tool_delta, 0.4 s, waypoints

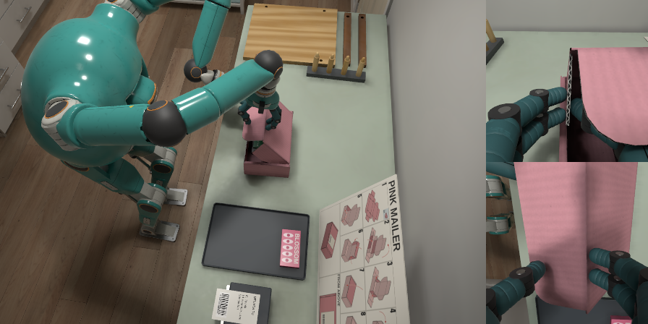R 18 900 669, -9 100 2, 99 9 -12, 43, tips 0 -30 146, 12 30 147, -12 30 146. L 32 963 805, 87 47 -12, -16 4 -99, 2, tips 0 11 145, 12 -8 147, -12 -8 146. Base. Camera 1095, -3 86 51, 100 3 0

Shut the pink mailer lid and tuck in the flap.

R500499502500500500499t500500500i500500500m500500500 L493469475491462510540t500522500i500478499m500478500 B500500500
